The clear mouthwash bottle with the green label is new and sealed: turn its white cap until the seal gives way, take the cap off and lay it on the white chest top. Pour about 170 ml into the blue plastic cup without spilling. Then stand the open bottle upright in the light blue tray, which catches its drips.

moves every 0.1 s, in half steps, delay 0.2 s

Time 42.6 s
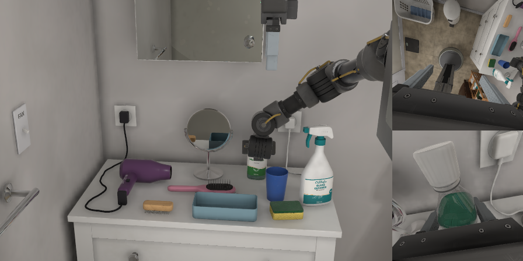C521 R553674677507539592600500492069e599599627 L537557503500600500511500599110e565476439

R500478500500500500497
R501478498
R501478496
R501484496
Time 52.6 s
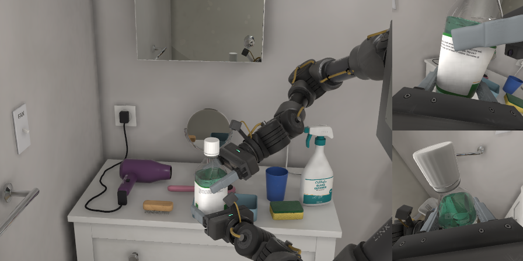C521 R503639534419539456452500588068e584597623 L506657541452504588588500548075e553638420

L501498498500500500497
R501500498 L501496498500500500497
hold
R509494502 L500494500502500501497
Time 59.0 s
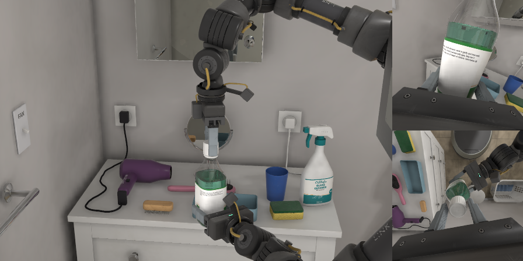C521 R508619537500600499513499401047e540526584 L506657540452504588588500548067e553638420

hold
R503500500500500500493
hold
hold
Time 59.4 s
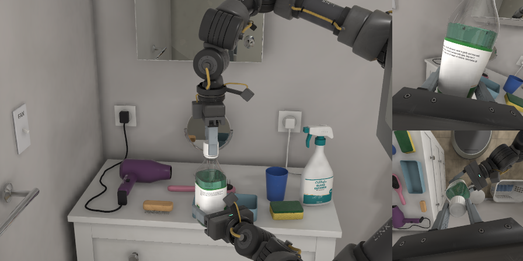C521 R508619537500600499513499401037e540526584 L506658541452504588588500548067e553638420

hold
hold
R500500500500486500500e501492496
R500500500500470500500
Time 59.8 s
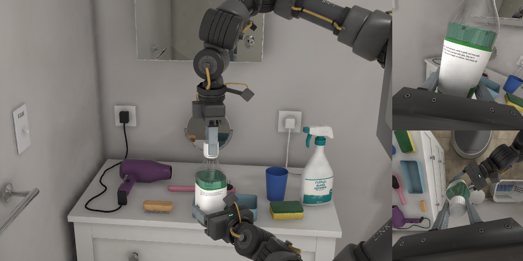C521 R508619537500600499513499401036e541526584 L506658541452504588588501548067e553638420

R501498498500452500500
R503498497500434500500 L503498500503502500500
R503498497500410500500e502484491
R503498497500392500500
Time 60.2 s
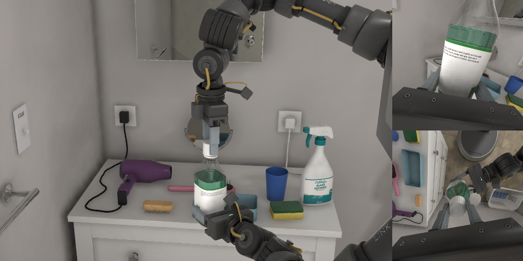C521 R508619537500600499535499406036e541525584 L505657540451504587587501549068e554638421

R503496500500386500500
R503498500498386499500e505482491
R501498498498386499500
R501496498498386499500 L500498500
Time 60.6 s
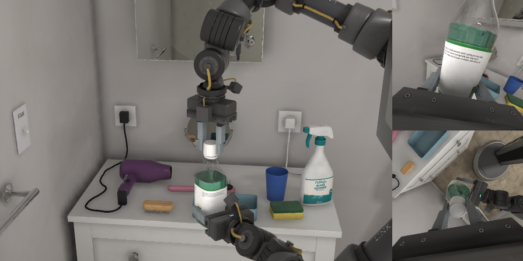C521 R508619537500600500585500447036e541522582 L506658540451503587587500549067e554638421

R504496498500388500500
R504498498500386500500e501496498
R503498500500386497500 L501500498
R503498500500386497500
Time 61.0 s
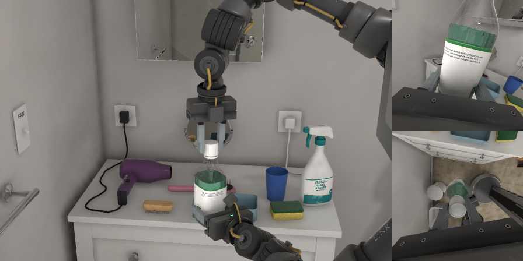C521 R508619537499600500593501536036e542519580 L506658541452503588588500548067e554638421

R503498500501388498500e499504502
R503498500501386498500
R503498500501388498500
R503498500501386498500e500500500
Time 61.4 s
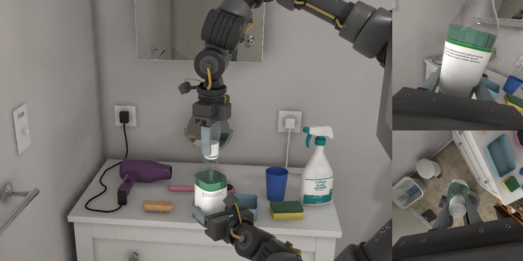C521 R508619536499600499537501593036e542519580 L506658540452503588588500548067e554638421

R503498500501386498500 L501500498
R502498501500386500500
R502496501500386500500e500500503
R503496500502386501500 L501500498
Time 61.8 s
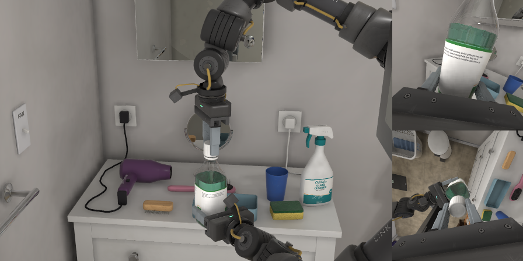C521 R508619536500600499457501590036e542519580 L506658541452503588588500548067e554639421

R503498500502386501500
R502496501502386501500e500496497 L501502498
R502496501502388501500
R500496500502392501500
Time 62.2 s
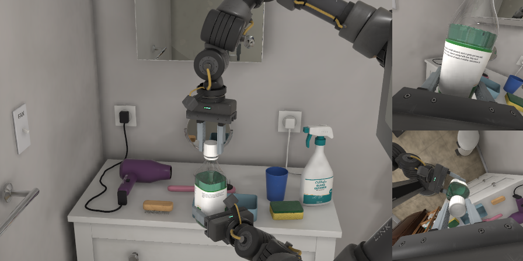C521 R508619536500600499404500529036e542519580 L506658541452503588588501548067e554638421

R500496500502408501500
R501494498502432501500e502502501 L501500498
R501490498500462500500
R503490500e499510510
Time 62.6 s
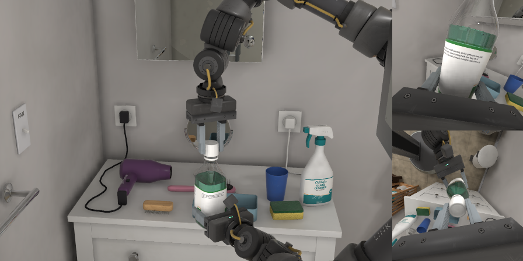C521 R508619537500600499406500466036e542518579 L506659541452504588588501548067e554638421

R502492501500498500500e499506507
hold
hold
hold
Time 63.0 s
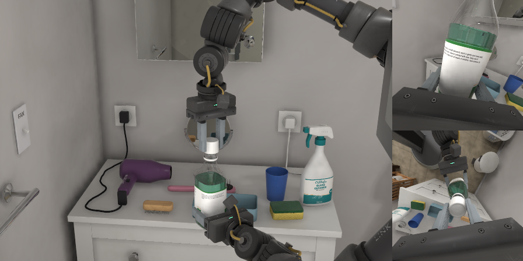C521 R508617537500600499413500450036e542519581 L506659540452504588588500548067e554638421

hold
hold
L500494500
hold
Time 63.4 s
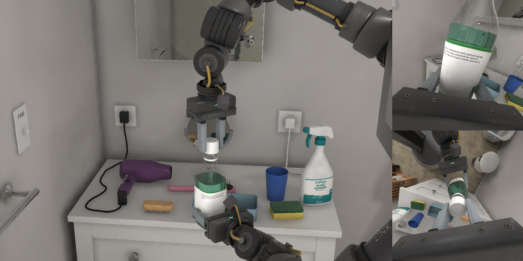C521 R508617537500600499413500450036e542519581 L506659540452504588588500548067e554639421

hold
L503496500
hold
hold
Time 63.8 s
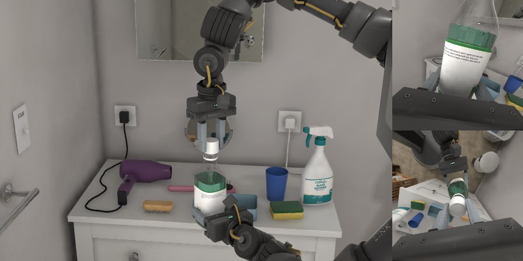C521 R508617537500600499413500450036e542519581 L505659540452504588588500548067e554638421

R501482498
R501464498
R501452498
R501452498
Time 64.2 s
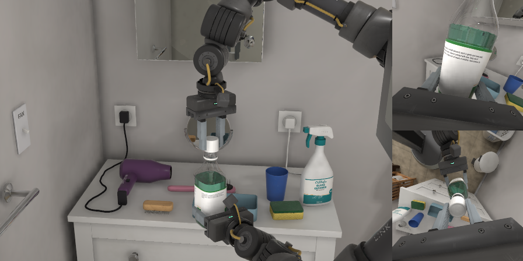C521 R508616537500600499413500450036e543518581 L506658541452504588588500548067e554638421

R503454500
R502458501
R505472510500506500500
R509488521500510500500
